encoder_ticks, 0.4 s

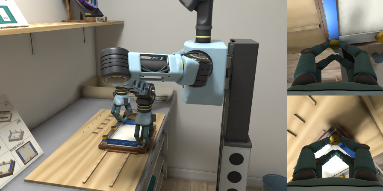R joints 66 36 -82 104 -111 88 22, 436 -107 889, 0 0 -100, -71 -70 0, 19, tips 18 -18 130, 19 18 130, -19 6 127, -19 -4 127. L joints 103 36 -128 138 -106 63 5, 273 113 889, 0 0 -100, -15 -99 0, 19, tips 19 17 130, 19 -18 131, -19 -6 127, -19 4 127. Torso joints 735. Base. Camera 56 1143 1403, 20 -94 -29, -98 -21 0
2796,2460,1115,3231,790,3051,2300,19,18,-18,130,19,18,130,-19,6,127,-19,-4,127,3214,2456,597,3621,837,2761,2101,19,19,17,130,19,-18,131,-19,-6,127,-19,4,127,735,0,0,2048

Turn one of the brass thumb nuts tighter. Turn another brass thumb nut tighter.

2794,2456,1118,3225,789,3053,2331,4,19,3,120,19,-15,112,-19,-16,113,-19,17,112,3228,2458,582,3624,837,2750,1976,4,19,-1,123,19,10,118,-19,11,119,-19,-11,118,736,0,0,2048
